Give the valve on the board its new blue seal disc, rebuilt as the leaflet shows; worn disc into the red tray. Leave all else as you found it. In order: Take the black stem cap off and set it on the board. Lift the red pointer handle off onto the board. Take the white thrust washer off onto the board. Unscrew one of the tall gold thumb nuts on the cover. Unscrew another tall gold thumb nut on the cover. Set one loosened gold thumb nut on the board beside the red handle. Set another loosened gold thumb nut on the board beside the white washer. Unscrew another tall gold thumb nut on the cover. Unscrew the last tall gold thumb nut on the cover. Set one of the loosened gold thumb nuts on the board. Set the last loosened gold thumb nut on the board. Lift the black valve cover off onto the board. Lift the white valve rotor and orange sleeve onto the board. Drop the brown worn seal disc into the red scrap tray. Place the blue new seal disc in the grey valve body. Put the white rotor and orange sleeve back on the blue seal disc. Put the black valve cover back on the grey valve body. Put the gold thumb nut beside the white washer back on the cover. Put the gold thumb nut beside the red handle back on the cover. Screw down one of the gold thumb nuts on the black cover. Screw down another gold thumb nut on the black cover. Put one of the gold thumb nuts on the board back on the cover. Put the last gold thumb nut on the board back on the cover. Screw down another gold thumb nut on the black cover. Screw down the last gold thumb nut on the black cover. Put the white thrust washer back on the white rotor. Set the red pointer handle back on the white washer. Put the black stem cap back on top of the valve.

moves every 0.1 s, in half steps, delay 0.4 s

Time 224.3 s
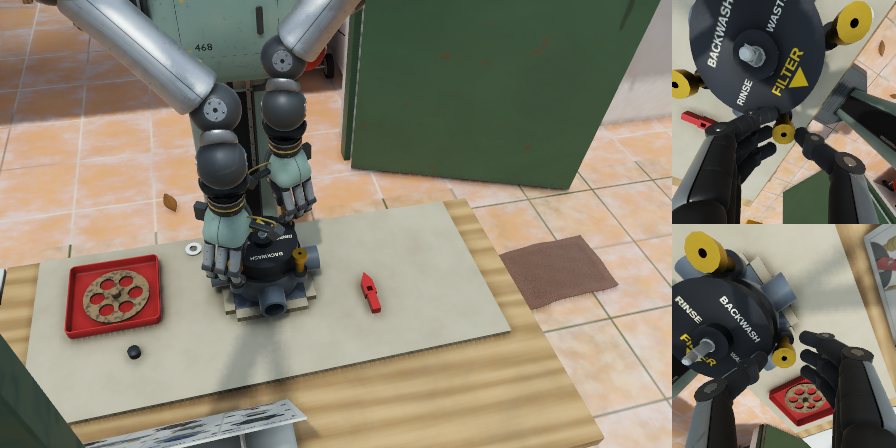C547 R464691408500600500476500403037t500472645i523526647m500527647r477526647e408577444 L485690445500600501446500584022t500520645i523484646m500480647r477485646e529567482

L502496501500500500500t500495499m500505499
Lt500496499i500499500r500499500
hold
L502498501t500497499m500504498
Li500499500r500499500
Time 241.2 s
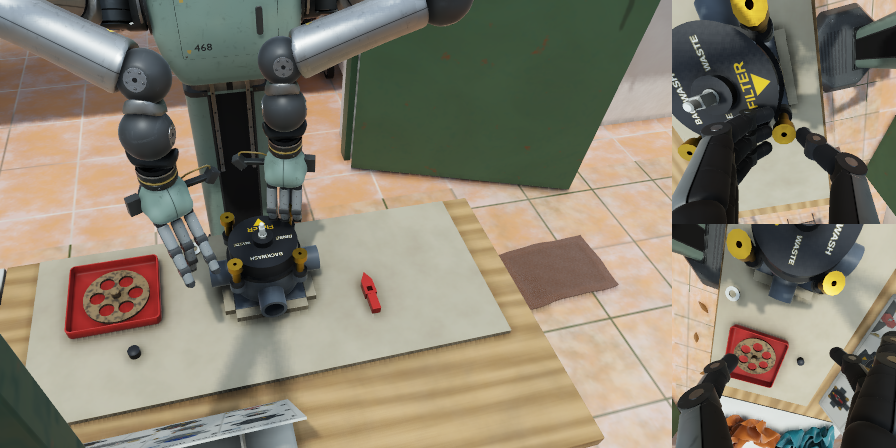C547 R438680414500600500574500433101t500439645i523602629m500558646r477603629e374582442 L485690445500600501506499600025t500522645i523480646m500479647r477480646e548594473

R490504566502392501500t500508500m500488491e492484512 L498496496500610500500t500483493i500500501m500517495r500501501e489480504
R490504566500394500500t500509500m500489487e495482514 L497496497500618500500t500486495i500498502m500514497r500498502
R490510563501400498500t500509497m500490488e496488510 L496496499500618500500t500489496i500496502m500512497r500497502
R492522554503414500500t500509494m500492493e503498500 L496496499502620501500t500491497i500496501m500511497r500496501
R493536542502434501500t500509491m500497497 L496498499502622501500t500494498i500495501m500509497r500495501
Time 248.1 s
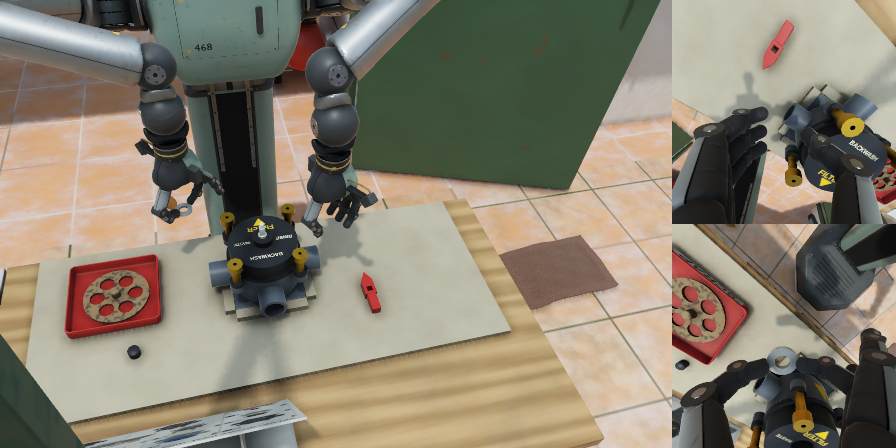C547 R435694445501600500552500585027t500475629i523589640m500520631r477581644e368592438 L506688432499600500436500423038t500528645i523473647m500473647r477473646e552582482

R569454467500540500500i500502499r500499500 L533534484500390500500e514542491
R587466462500548500500 L531534482498390499500
R597478460500554500500e594486493 L530532484498390499500
R599490457500554500500e605484499 L530532484498390499500
R596498457497552500500e600498498 L529530485498392499500
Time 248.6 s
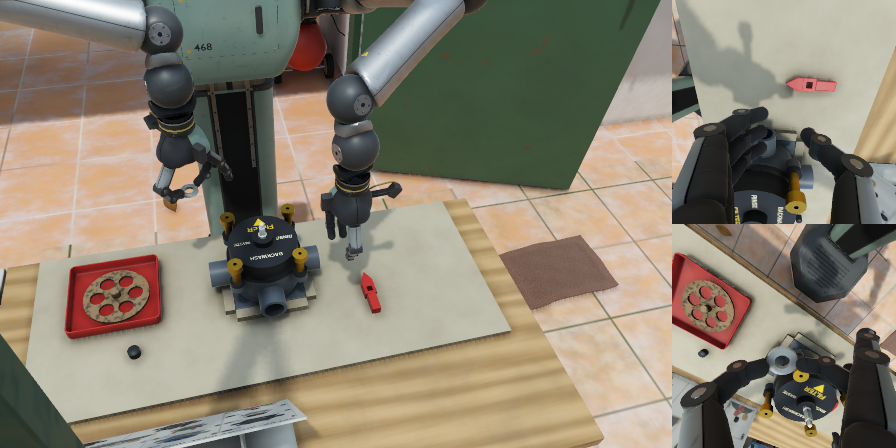C547 R444678440500600500568500573027t500475629i523586642m500520631r477578645e375581442 L516698426500600500542500409038t500528645i523473647m500473647r477473646e558594480

R580508464498544499500 L528528487500400500500
R561514473498534499500 L523526489500412500500e501528493
R536516484498520499500 L515518492500434500500e494514492
R515514492498510499500 L508510494498456499500e495512493
L501502498498478499500
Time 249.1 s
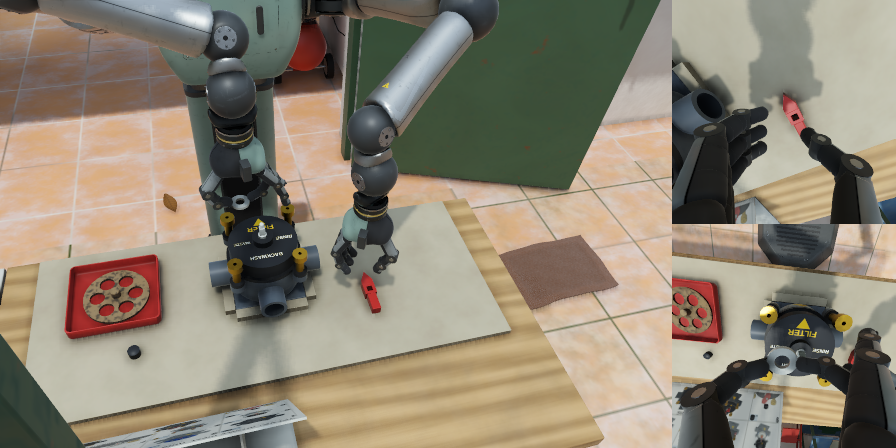C547 R468675430499600500593501537027t500475629i523587641m500520631r477577645e396579441 L524706422500600500598500479038t500528645i523473647m500473647r477473646e561604479

hold
hold
hold
hold
hold
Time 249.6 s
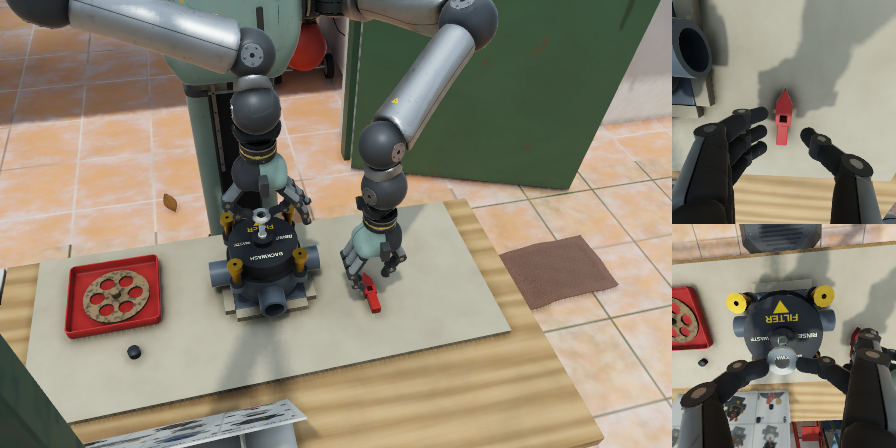C547 R475679426500600500597500523027t500475629i523587641m500520631r477577645e406583439 L527710419500600500597500524038t500528645i523473647m500473647r477473646e562608478

hold
R496498502 L497498500
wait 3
R499506502 L497506503
R499512502 L497516503
R499520502 L499528502500498500500
R499526502 L497534500
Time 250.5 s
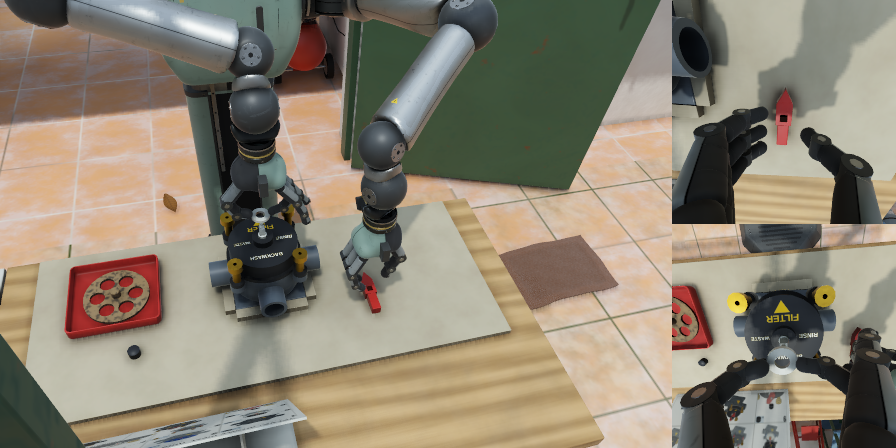C547 R475679426500600500597500523027t500475629i523587641m500520631r477577645e405583439 L527710419500600500597500524038t500528645i523473647m500473647r477473646e562608478

R499528504 L497536503
R499524504 L499530502
R497522503 L497522503
R497520503 L497510503
R499518502
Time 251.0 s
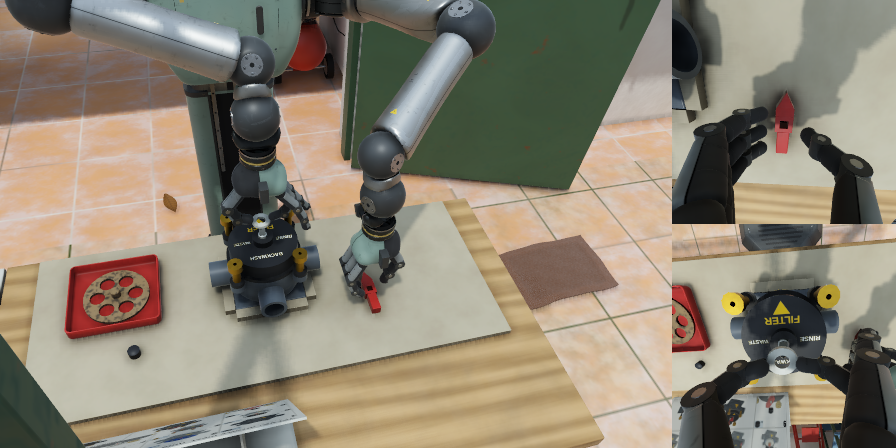C547 R475683426500600500597500523027t500475629i523587641m500520631r477577645e406586438 L527716419500600500597500524038t500528645i523473647m500473647r477473646e561612477

R497518500 L499500502
R497514500
R497510503
hold
R499500502
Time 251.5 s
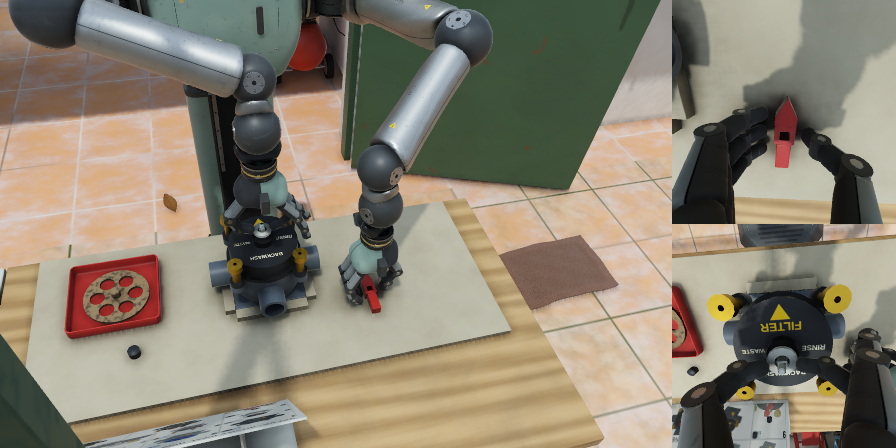C547 R475689426500600500597500523027t500475629i523587641m500520631r477577645e407590436 L527721419500600500597500524038t500528645i523473647m500473647r477473646e561615476

hold
hold
Rt500507497m500490495 Lt500498500i500502500m500503500r500501501
Rt500502499i500501500m500496499 Lt500494500i500506500m500506500r500505501
Rt500499500m500500501 Lt500491500i500509500m500509500r500508500
Rm500501500 Lt500494500i500505500m500506500r500511500
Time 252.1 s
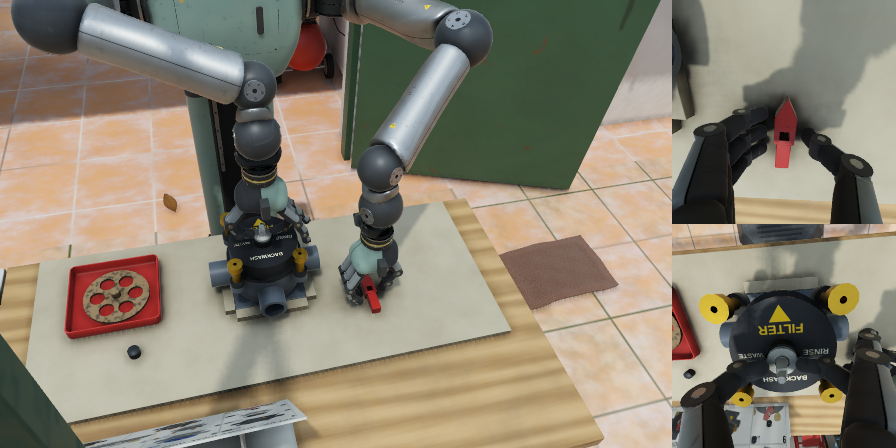C547 R475692426500600500597500523027t500475629i523587641m500520631r477577645e407591436 L527721419500600500597500524038t500528645i523473647m500473647r477473646e561615476

Rt500499500m500502500 Lt500494500i500505500m500506500r500506500
Rt500498500i500499501 Lt500497500i500502500m500502500r500502500
R497490503t500496500i500499501m500504500r500502499 Lt500491497i500505498m500506498r500503498
R497480503t500494500i500505497m500507500r500509495 Lt500481492i500510497m500511496r500508497
R497462503t500497500i500508495m500506500r500514493e496476510 L497492503t500475488i500513495m500514494r500512495
R496450502i500506496r500518489e498468514 L496482502t500478489r500510496
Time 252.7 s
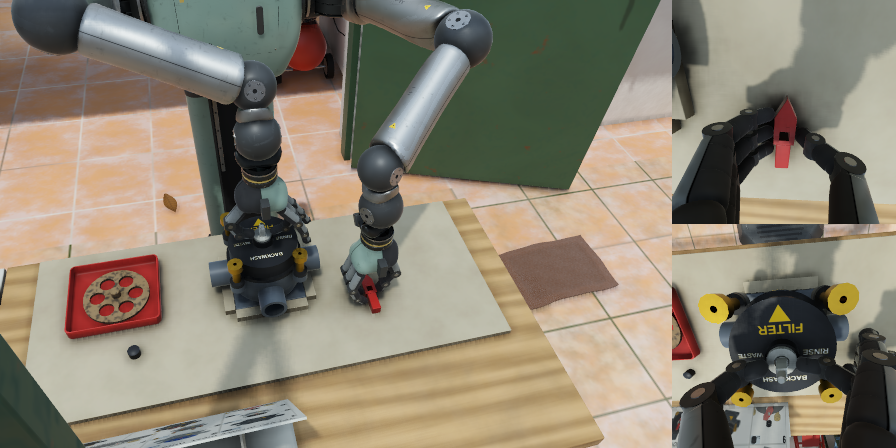C547 R475692426500600500597500523029t500474629i523588641m500521631r477577645e407591436 L527721419500600500597500524022t500521645i523481647m500481647r477483647e561615476

R490442496i500509493m500501500r500514491 L490464502t500478490i500513496m500514495r500511496
R481444488i500507494r500511492 L482446505
R460456473t500501500i500506495r500507495 L472432505i500514495m500515495
R438470456i500504496 L462422507e484458497
R417488440r500502498 L455418506e476450494
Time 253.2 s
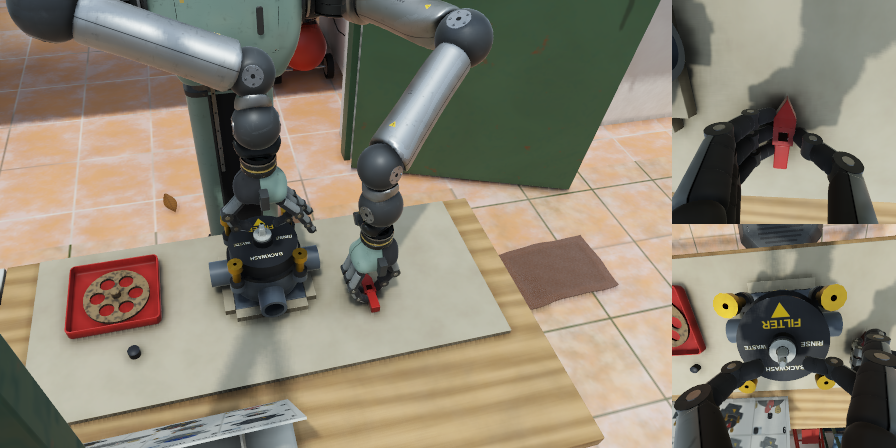C547 R475683426500600500597500524040t500470629i523594637m500528631r477593637e405585439 L527719419500600500597500524018t500518644i523482646m500482647r477484646e561613476

R403498428 L454416504e471442496
R399510424 L454414507e469438499
R403520428r500502498 L452418509e462434501
R409538433r500503497 L447426509e457440500
R415552436 L438436510e457454494
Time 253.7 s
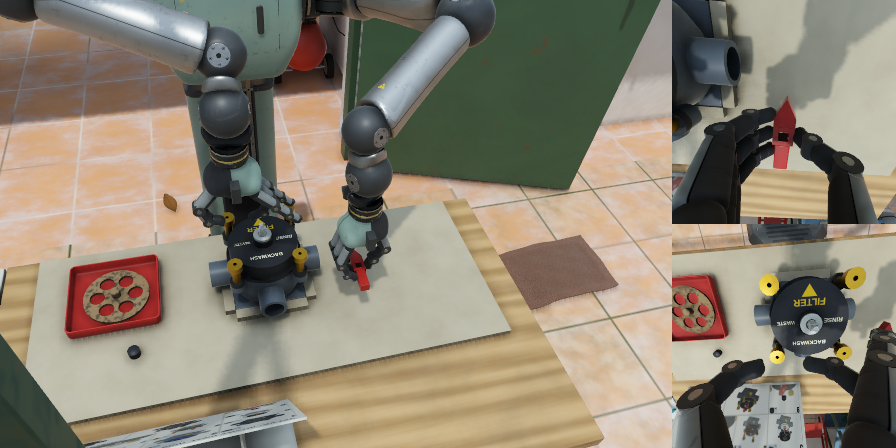C547 R460675414500600500597500524039t500471629i523598633m500528631r477602630e390582439 L518699421500600500597500524018t500518644i523483646m500482647r477484646e558600477

R421570441i500504496 L427448513e454466489
R431584448498500499500e472564478 L420460512e444462488
R436594452e476576476 L413468514e438468486
R442596457e482582478 L410476514e441482483
R454588467i500504497e492572482 L416486514t500479491m500514495r500510497e446496479
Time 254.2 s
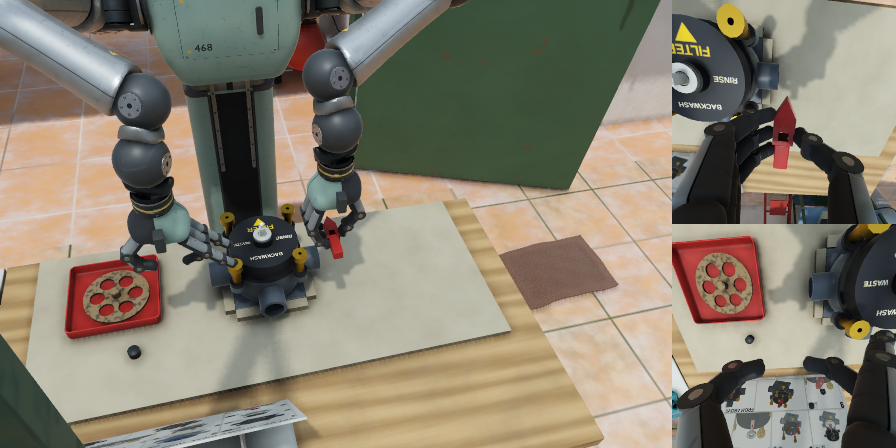C547 R435685395500600500597500524039t500471629i523597634m500528631r477600631e378589437 L503680423501600500597500524018t500518644i523483646m500482647r477484646e548585477

R469576478e496564486 L427492513e451500480
R484554488e501550490 L447496512
R494532498i500504496e502532494 L468498509
R500512500e503516497 L486498507
Ri500504497e505512497 Lt500480491i500513495
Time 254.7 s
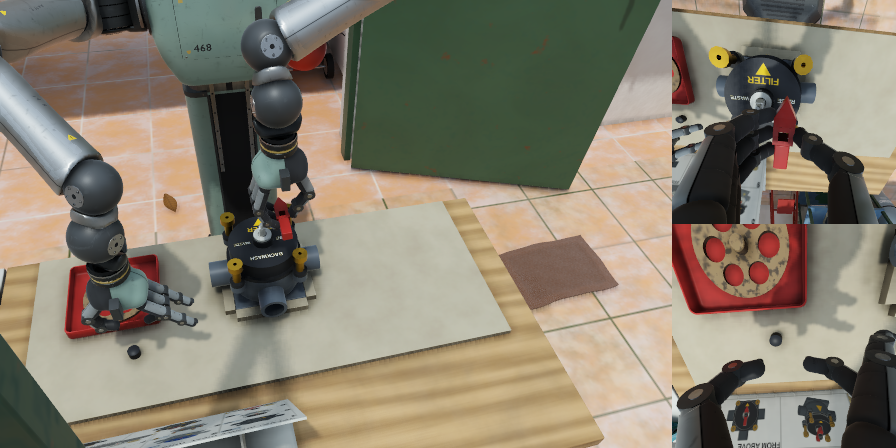C547 R420708384500600500597500523039t500471629i523597634m500528631r477600631e373605433 L482674425501600500597499524018t500518644i523483646m500482647r477484646e535580474

Ri500502498 L500498503
Ri500504496
Ri500502498
hold
R505496504 L505498504
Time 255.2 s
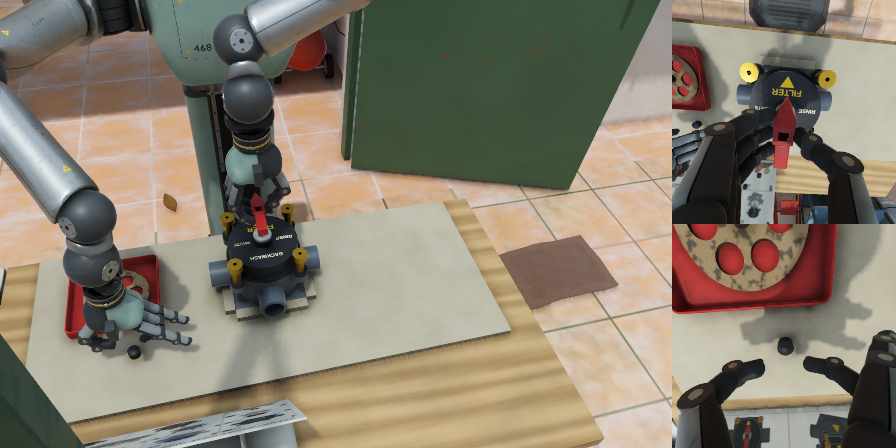C547 R417717382500600500597500523039t500471629i523601631m500528631r477600631e372613431 L473673427501600500597499524018t500518644i523483646m500482647r477484646e529580472

hold
hold
hold
hold
R502508504t500504500m500496500r500502498 L505504504498498506500
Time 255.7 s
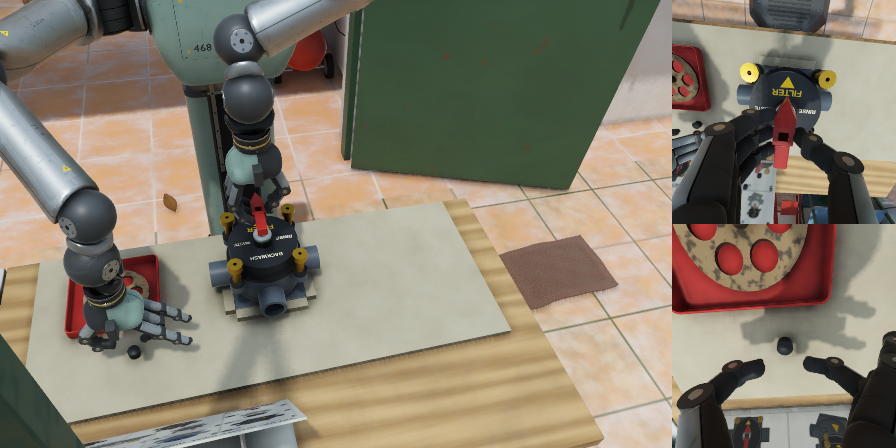C547 R418717382500600500597500523039t500471629i523603629m500528631r477600631e372613431 L473673427501600500597499524018t500518644i523483646m500482647r477484646e529580472

R502520504t500503499i500499501m500496498 L507510504496496510500
R502534504t500509497i500495504m500486494r500499500 L507518504496496510500
R503542503t500502500i500500501m500498500r500503497 L505526504496498507500
R500534503t500503499i500499501m500495499r500503497 L502528504
R499518502t500499501i500503498m500505503r500502498 L500524503
R499504502r500502498 L500522503
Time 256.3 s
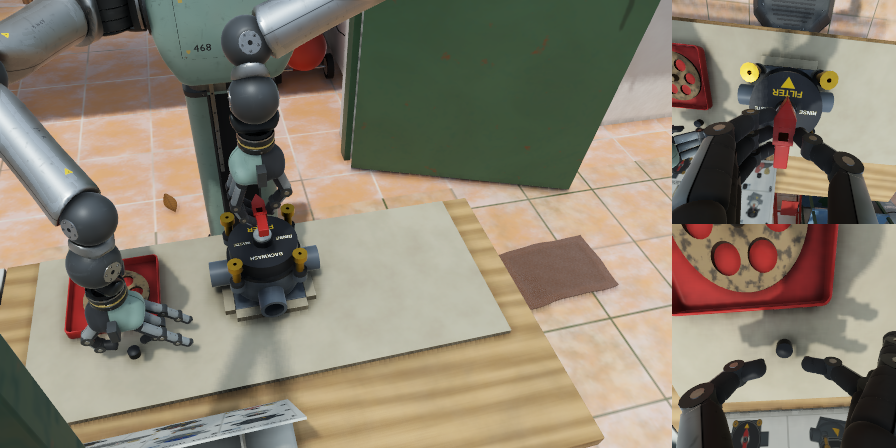C547 R418720382500600500597500523033t500473629i523603629m500524630r477599632e373615431 L474675427496600498596504526018t500518644i523483646m500482647r477484646e535583472

Ri500501499r500505495 L500520503
R502498504 L502518504
Rr500507494 L500518503
Rr500505495 L502514501
Rr500503497 L502510501
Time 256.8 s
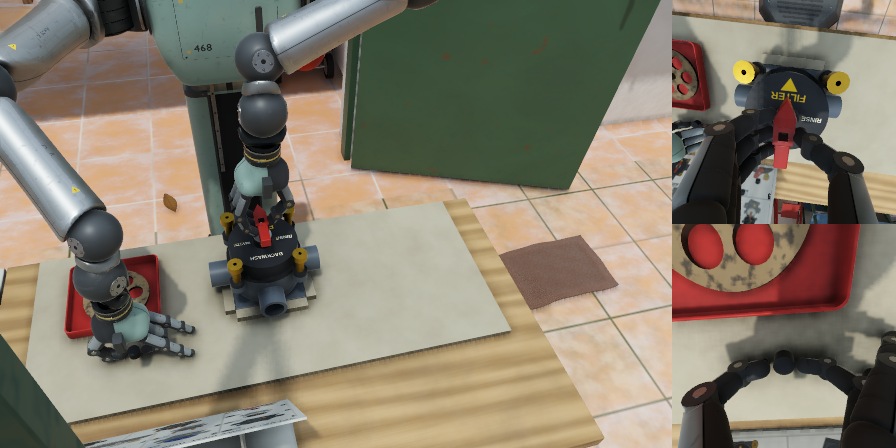C547 R418727382500600500597500523027t500476629i523603629m500522630r477597634e374618430 L474682427494600497596507526018t500518644i523483646m500482647r477484646e537586471

Rr500502498
hold
hold
hold
hold
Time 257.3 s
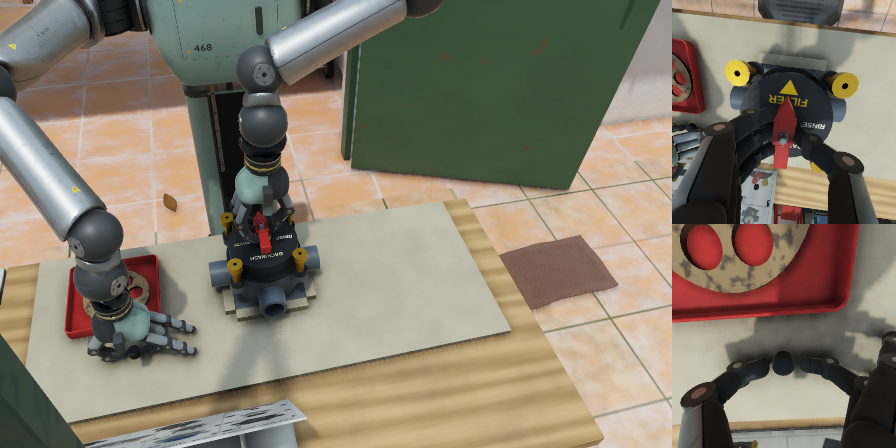C547 R418727382500600500597500523030t500476629i523603629m500523630r477601630e373618430 L474686427494600497596507526018t500518644i523483646m500482647r477484646e536589470

Rt500503500m500497500 Lt500490497i500506498m500507498r500505498
Rt500505500m500495500 Lt500499500i500501500m500501500r500501500
Lt500501500i500499500m500499500r500499500
Rm500495500
Rt500503500m500495500 Lt500501500i500499500m500499500r500499500
Rm500495500 L502502504i500499500m500499500r500499500
R500498503t500502498i500499501m500494497r500499501 Lt500505500i500495500m500495500r500494500
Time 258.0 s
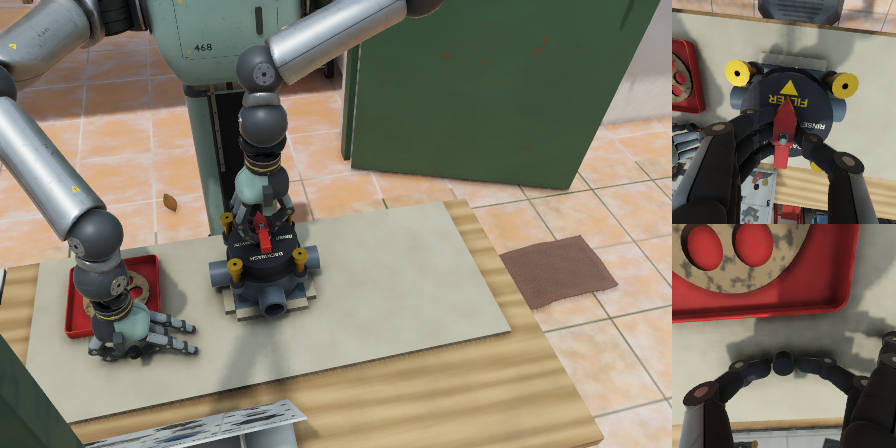C547 R418727382500600500597500523023t500479629i523603629m500519630r477603629e374618430 L474686427494600497596507526021t500519645i523482647m500481647r477483646e536589470

Rt500510493i500495504m500481488r500495504 L502498504t500509500i500492500m500492500r500491500
Rt500518488i500494505m500471478r500494505 L502488501m500494500
R500496503t500520487i500494505m500470476r500494505 L502478501t500505500i500496500
R500486503t500521487i500494505m500468475r500494505 L506462505
R500474503i500494505r500494505 L515450510r500499500e508470518
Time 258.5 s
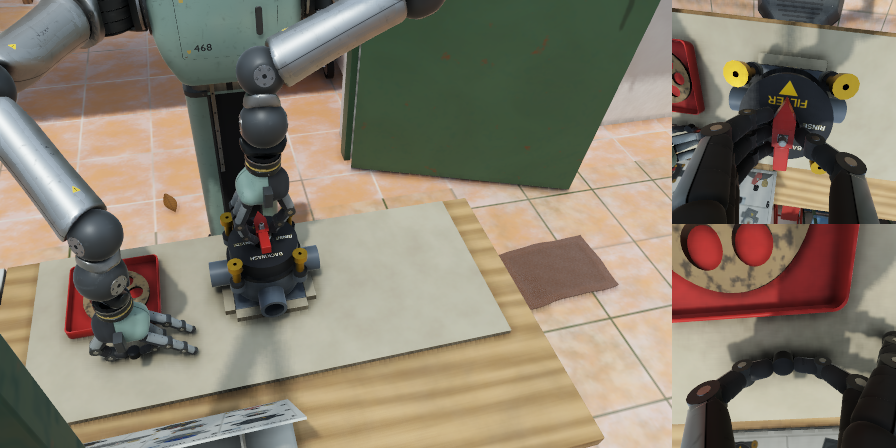C547 R418727382500600500597500523017t500481628i523601630m500515630r477602630e373618430 L474686427494600497596507526029t500524645i523477647m500476647r477478646e537589470

R503458503i500493505r500493505 L537448519501500498500e525466530
R505442504t500521486i500493504r500493504 L563454531
R509428511i500494504r500494504e500458506 L595464544503500497500
R520418517i500494504m500468473r500494504 L615472554501500496500
R536410529i500494504r500493504 L623476557501500496500
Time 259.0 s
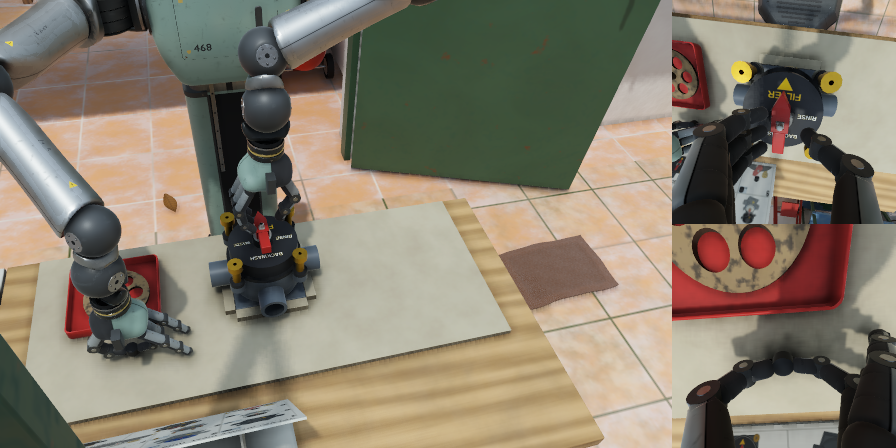C547 R418723382500600500597500523016t500482628i523593637m500515630r477594637e373617431 L477678428494600497596507526038t500528645i523473647m500473647r477474646e538585472

R548404539i500497502r500497502 L624478556502500494500e570480581
R555400546e526442510 L614480552502500494500e551472582
R560402550502500501500i500501499r500499500e536430513 L599480548504500495500e544484571
R566414555i500501499r500500499e546426517 L573486535e533498548
R575428560e549438517 L545492521503500497500
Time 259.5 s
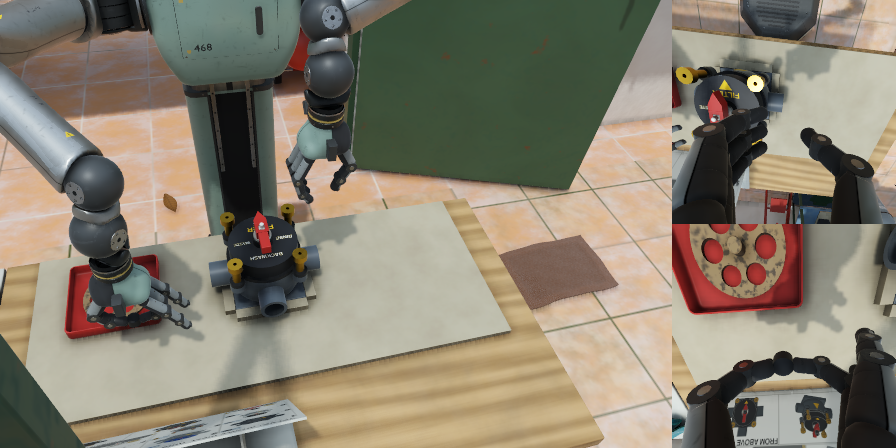C547 R424702386500600499597500523016t500482628i523584643m500515630r477583643e371606433 L504670440497600498596503526038t500528645i523473647m500473647r477473646e558580489

R585446567i500499501r500497501e555458511 L520496510
R590462574i500497501r500495502e564460511
R594478578i500498501e573468511
R597488580500500500500i500500499e574486507
R591500575i500498500e574502501
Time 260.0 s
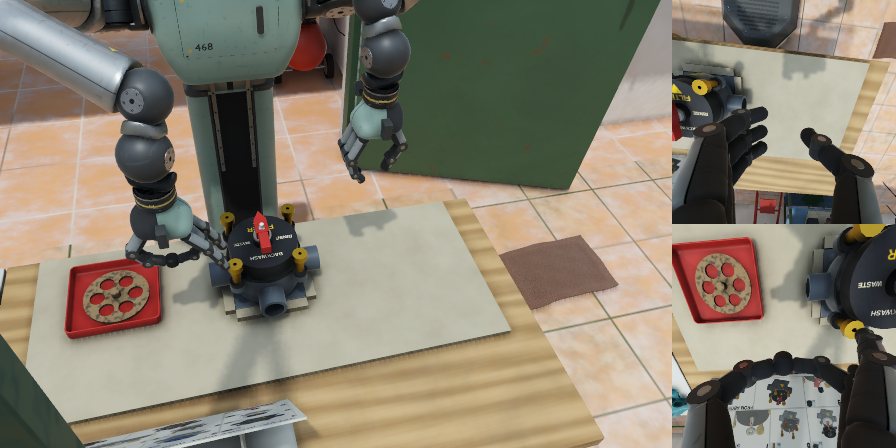C547 R445678403500600499597500523016t500482628i523585642m500515630r477583643e382586438 L525666450500600500597500526038t500528645i523473647m500473647r477473646e570577507

R581506566e567506500
R557506547i500496502
R535504530
R514502515
hold
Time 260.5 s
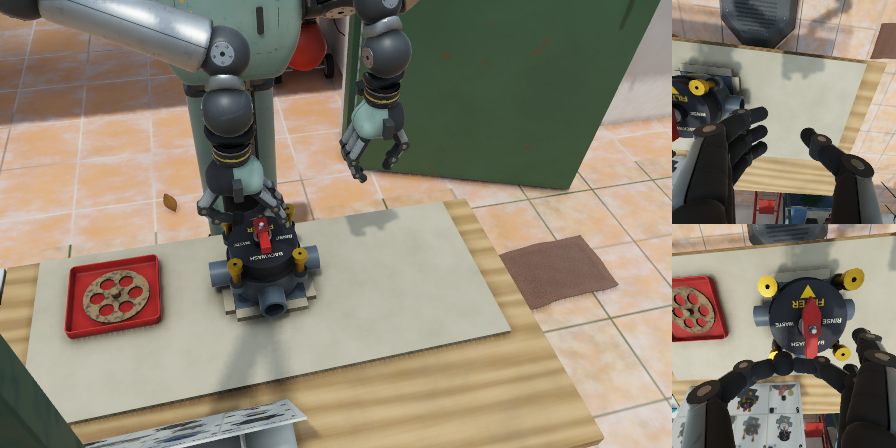C547 R468676421499600499597501523016t500482628i523581643m500515630r477578645e398581440 L525666450500600500596500526038t500528645i523473647m500473647r477473646e570577507

hold
hold
hold
hold
R496500502
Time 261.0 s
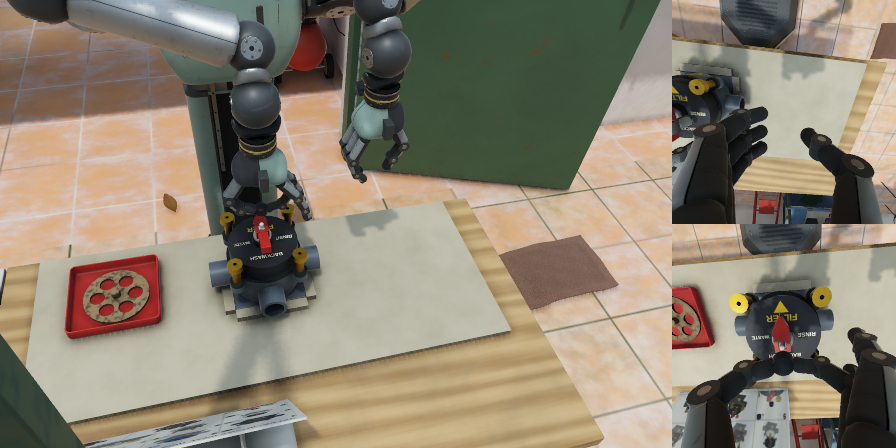C547 R475677426500600500597500523016t500482628i523578645m500515630r477578645e405582440 L525666450500600500596500526038t500528645i523473647m500473647r477473646e570576506

R494500500 L496498502
hold
L496498502
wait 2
R496504502501500498500
R497510500
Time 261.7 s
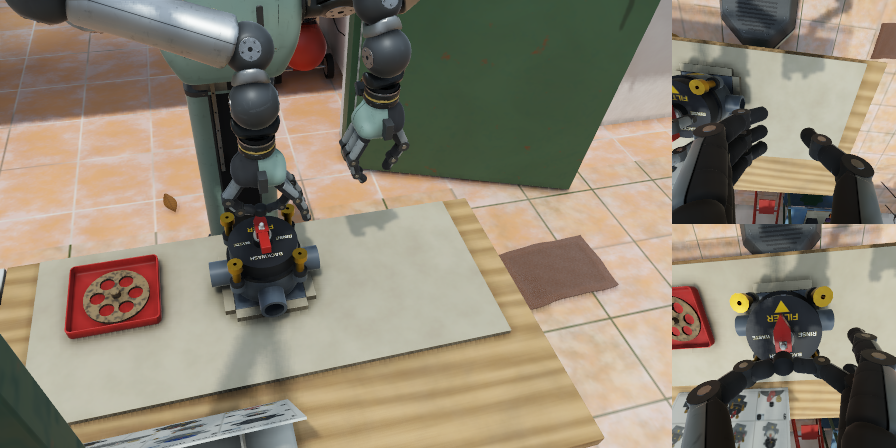C547 R475677426500600500597500523016t500482628i523578645m500515630r477578645e405582440 L525666450500600500596500526038t500528645i523473647m500473647r477473646e570576506

R497514500501500498500
R499516502
R497518503
R497518503
R497516503
R499516502
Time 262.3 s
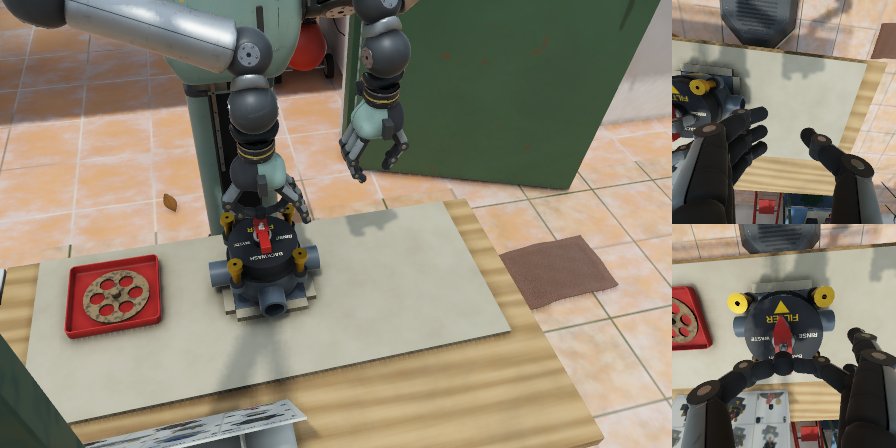C547 R475679426501600501597499523016t500482628i523578645m500515630r477578645e405584439 L525666450500600500596500526038t500528645i523473647m500473647r477473646e570576506

R499514502
R496508502
R496504502
hold
hold
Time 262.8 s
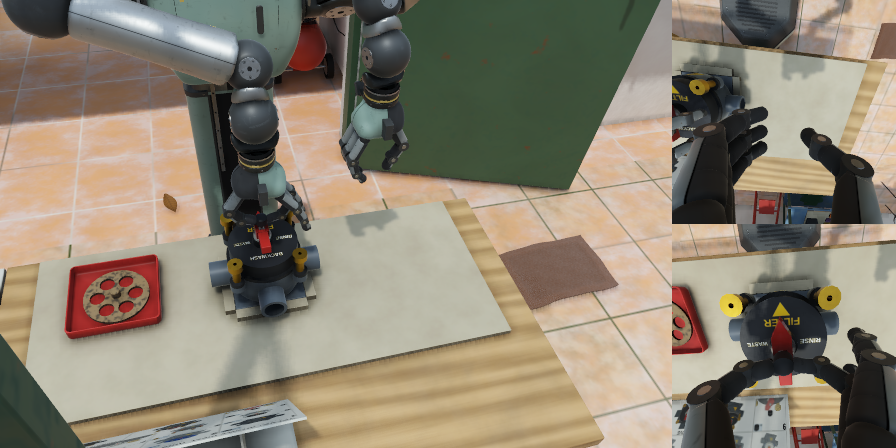C547 R475684426501600501597499523016t500482628i523578645m500515630r477578645e405587437 L525666450500600500596500526038t500528645i523473647m500473647r477473646e570576506

hold
R499500502
R499504502
R497508503
R497510503
R497512503
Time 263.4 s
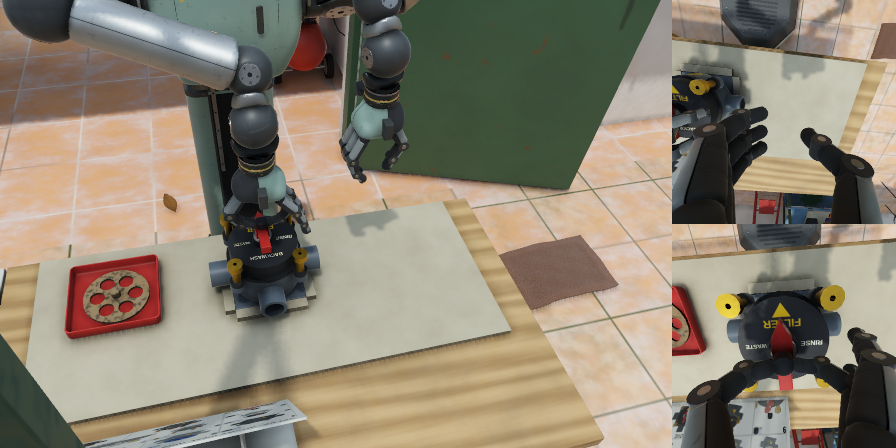C547 R475685426501600501597499523016t500482628i523578645m500515630r477578645e405588437 L525666450500600500596500526038t500528645i523473647m500473647r477473646e570576506

R497514503
hold
hold
R497508503
R497502503
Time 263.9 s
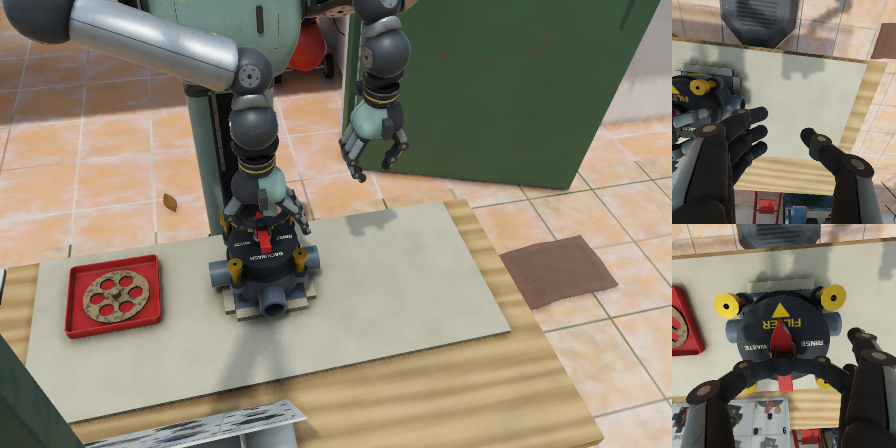C547 R475686426501600500597499523016t500482628i523578645m500516630r477578645e405588437 L525666450500600500596500526038t500528645i523473647m500473647r477473646e570576506

R497496503
R497490503
hold
hold
Rt500516489m500473481
